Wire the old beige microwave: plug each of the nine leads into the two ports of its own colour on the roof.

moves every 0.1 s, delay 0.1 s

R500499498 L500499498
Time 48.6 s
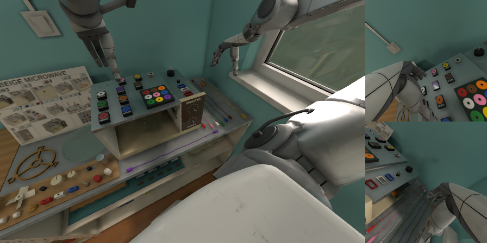C549 R547563387500600500440500580104t509490633i525612635m507613635r489613631e607484299 L445544345500600500560500420104t509510633i525388635m506387635r489387631e393502270 E463549

Li499500500m500502500
Li497500500m499521498r499511501
Li494500500m498547484r499545493
Li493500500m500559458r500564468
Lm501543454r501555443
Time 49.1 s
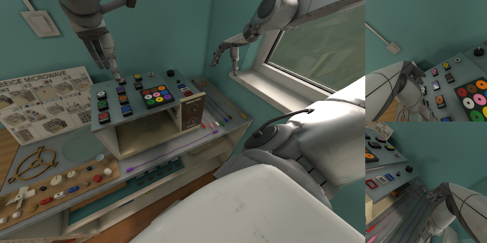C549 R547563387500600500440500580104t509490633i525612635m507613635r489613631e607484299 L446544345500600500560500420078t509510633i518387634m505444607r487444613e393502270 E463549

Li497500500m502519466r502526449
hold
Lm500501493
Lm500500495r500499497
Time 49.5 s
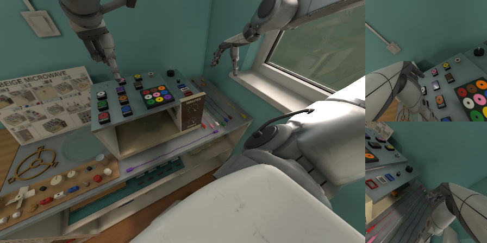C549 R547563387500600500440500580104t509490633i525612635m507613635r489613631e607484299 L446544345500600500560500420073t509510633i516388634m507453584r489457573e393502270 E463549

Ri499500500m500498500
Ri497500500m499479498r500489501 Lr500500499
Ri494500500m498453484r499455493
Ri493500499m500441458r499437468
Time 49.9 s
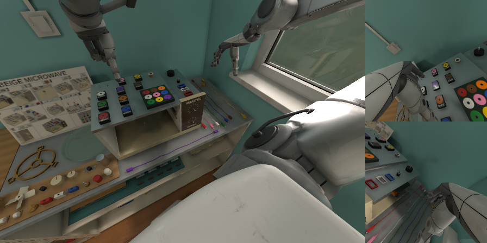C549 R547563387500600500440500580095t509490633i522612635m505590632r488597632e607484299 L446544345500600500560500420073t509510633i516388634m506453580r489457571e393502270 E463549

Rm501457454r500445443
Rm502481466r501474449
Rr501494475
Rm500499493r501499493
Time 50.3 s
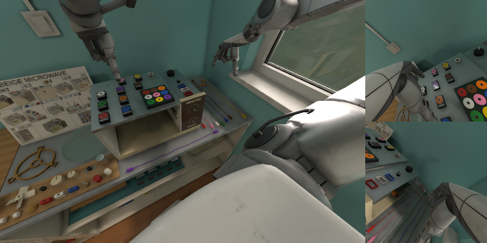C549 R547563387500600500440500580073t509490633i517612634m507547585r489543575e607484299 L446544345500600500560500420073t509510633i516388634m506453580r489457571e393502270 E463549

Rm500500495r501501497
hold
Rr500501498
hold
hold
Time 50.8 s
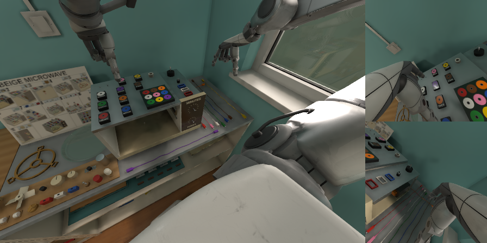C549 R547563387500600500440500580073t509490633i517612634m507547581r489544572e607484299 L446544345500600500560500420073t509510633i516388634m506453580r489457571e393502270 E463549

R500498499
R500495499e500498503 L500496499e501498501
R500492498e500494503 L500492499e501494501
R500488498e500489503 L500488498e500489501
R500484498e500485503 L500484498e500486501
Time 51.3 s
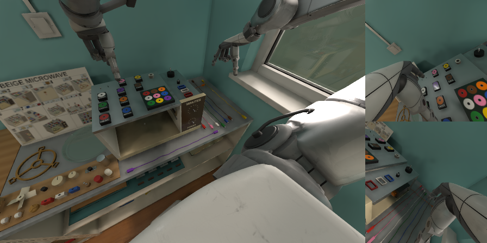C549 R547563387500600500440500580073t509490633i517612634m507547581r489543572e607484299 L446544345500600500560500420073t509510633i516388634m506453580r489457571e393502270 E463549

R500480498e500482503 L499480498e500483501
R500477498e500480502 L499477498e501480501
R500474498e499479502 L500475498e501478501
R500472499e499478501 L500473498e502477501
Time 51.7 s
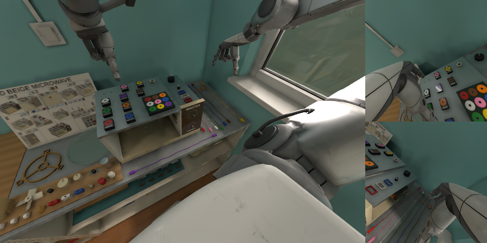C549 R547562387500600500440500580073t509490633i517612634m507547581r489543572e607483299 L445543345500600500560500420073t509510633i516388634m506453580r489457571e393502270 E463549

R500475499e499479502 L500476498e501479501
R499478498e500480503 L500478498e501480501
R499478498e500480503 L500478499e501480501
R500478499e500480503 L500479499e501480501
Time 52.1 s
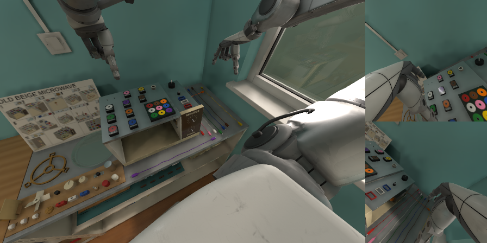C549 R547561387500600500440500580073t509490633i517612634m507547581r489543572e607483299 L446542346500600500560500420073t509510633i516388634m506453580r489457571e393502270 E463549

R500478498e500480503 L500479498e501480501
R500478498e500480503 L500478498e500480501
R500478498e500480503 L499478498e500480501
R500477498e500480503 L499478498e501480501
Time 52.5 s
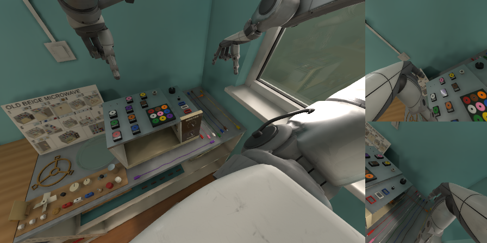C549 R547561387500600500440500580073t509490633i517612634m507547581r489543572e607483299 L445542346500600500560500420073t509510633i516388634m506453580r489457571e393502270 E463549

R500478498e500480503 L500478498e501480501
R500479499e500480504 L500479498e501481502
R500478498e500480503 L500478498e501480502
R500477498e500480503 L500478498e501480501
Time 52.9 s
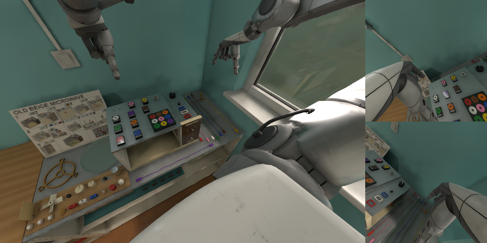C549 R547561387500600500440500580073t509490633i517612634m507547581r489543572e607483298 L446542345500600500560500420073t509510633i516388634m506453580r489457571e393502270 E463549

R500478498e500480503 L500479498e501480501
R500478498e500480503 L499478498e501480501
R499478498e500480504 L499478498e501480501
R499477498e500480503 L500477498e501480501
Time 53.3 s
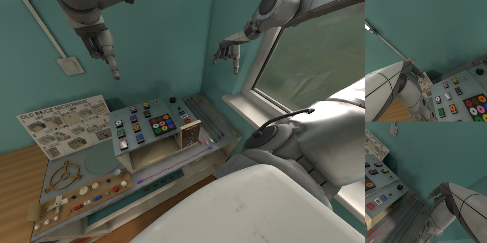C549 R547561387500600500440500580073t509490633i517612634m507547581r489543572e607483298 L445542345500600500560500420073t509510633i516388634m506453580r489457571e393502270 E463549

R500479498e500480503 L500479498e501481502
R500478498e500480503 L500479498e501481502
R500478498e500480503 L500478498e501480501
R500477498e500480503 L500478498e501480501
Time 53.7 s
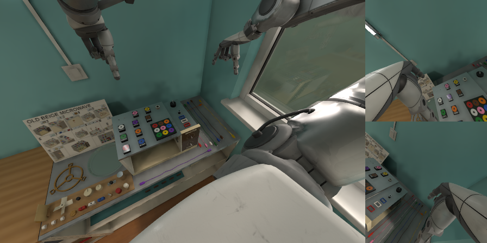C549 R547561387500600500440500580073t509490633i517612634m507547581r489543572e607483298 L446542345500600500560500420073t509510633i516388634m506453580r489457571e393502270 E463549

R500478498e500480504 L499479498e501480501
R500478498e500480504 L499478498e501480501
R500478498e500480504 L500478498e501480501
R500477498e500479503 L500477498e501480502
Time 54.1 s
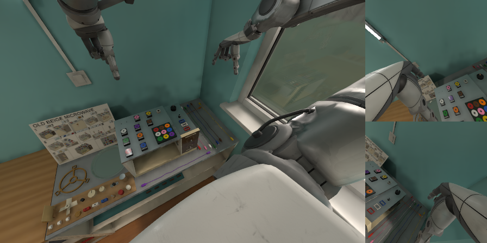C549 R547561387500600500440500580073t509490633i517612634m507547581r489543572e607483298 L445542345500600500560500420073t509510633i516388634m506453580r489457571e393502270 E463549

R500477498e499479503 L500477498e501479502
R500478498e499480504 L500478498e501480501
R500479498e500481504 L500479498e501481501
R500481498e500482505 L500482498e500482502
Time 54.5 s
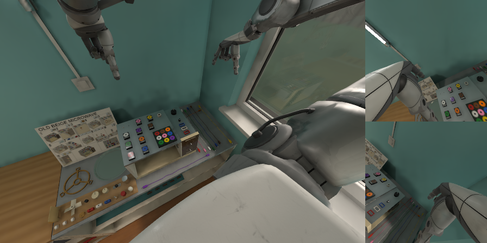C549 R547562387500600500440500580073t509490633i517612634m507547581r489543572e607483298 L446542345500600500560500420073t509510633i516388634m506453580r489457571e393502270 E463549

R500485498e500483506 L500485498e500484502
R500489498e500488505 L499490498e500489502
R500493498 L499494498
hold
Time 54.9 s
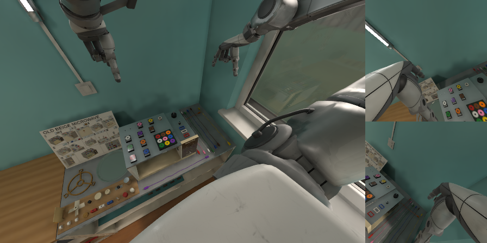C549 R547563387500600500440500580073t509490633i517612634m507547581r489543572e607484299 L445544345500600500560500420073t509510633i516388634m506453580r489457571e393503270 E463549

hold
hold
hold
hold
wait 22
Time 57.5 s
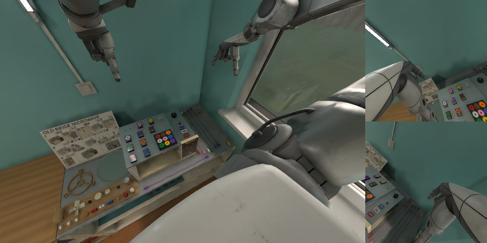C549 R547563387500600500440500580073t509490633i517612634m507547581r489543572e607483299 L445544345500600500560500420073t509510633i516388634m506453580r489457571e393502270 E463549

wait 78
L502500497500500498500
L507503497501500494500
L513506496501499488500e494508500
R499499498 L520508494500498481500e491511499
L527509491500497473500e487517498
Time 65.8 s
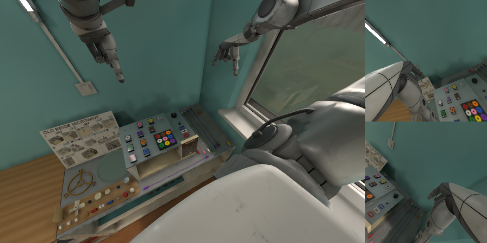C549 R547563387500600500440500580073t509490633i517612634m507547581r489543572e607483299 L450546345512599501560493421073t509510633i516388634m506453580r489457571e391505270 E463549

L533507488499495466500e483522497
L538501485496492459500e480526495
L541491483493489453500e479531494
L539480481489485446500e477536491
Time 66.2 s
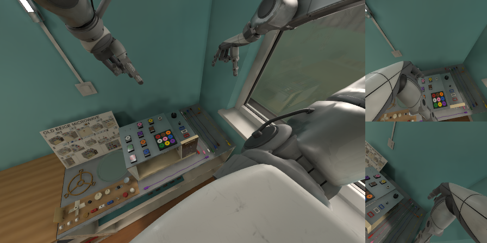C549 R547563387500600500440500580073t509490633i517612634m507547581r489543572e607484299 L467547340560580501555460427073t509510633i516388634m506453580r489457571e383515267 E463549

L533467481484482441500e474540487
L521454484478479436500e474542484
L505444489471477432500e475547482
L484439497463476429500e475550478
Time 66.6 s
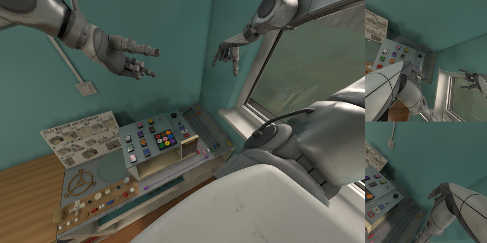C549 R547563387500600500440500580073t509490633i517612634m507547581r489543572e607483299 L481529335599509514514411456073t509510633i516388634m506453580r489457571e372531260 E463549

L461441506456476427500e476552475
L439452514451477425500e479551472
L420470520448479424500e482552469
L406494524446481423500e485553466
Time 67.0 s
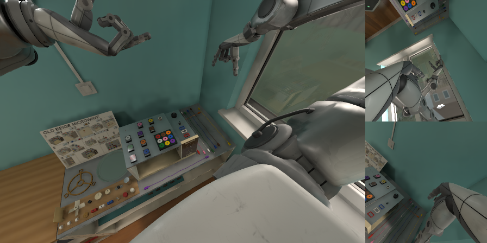C549 R547563387500600500440500580073t509490633i517612634m507547581r489543572e608484299 L461504341554446565427432505073t509510633i516388634m506453580r489457571e363549248 E463549

L399520524445482422500
L400546519446482422500
L406567510450481424500
L416584499453480427500e500552462
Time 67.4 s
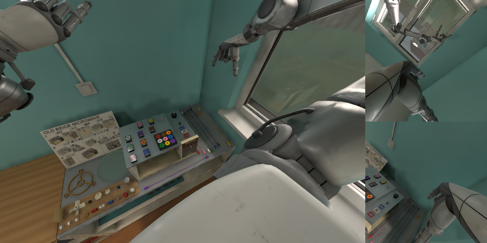C549 R547563387500600500440500580073t509490633i517612634m507547581r489543572e608484299 L417518353490496599409541492073t509510633i516388634m506453580r489457571e358567231 E463549

L430596487455479431500e503549462
L445602475457479436500
L459598467463478445500e508540463
L468589461468478455500e513541468
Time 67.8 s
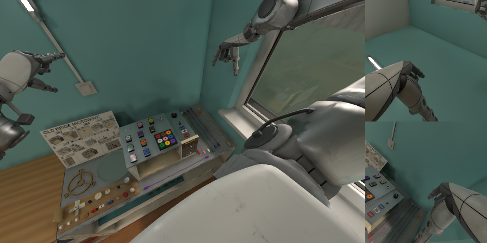C549 R547563387500600500440500580073t509490633i517612634m507547581r489543572e608484299 L390561346497567574484573434073t509510633i516388634m506453580r489457571e360585215 E463549

L475579458472479463500e515537470
L482570457475480469500e514531472
L487562458477482473500e513526475
L492551460480485478500e512521478
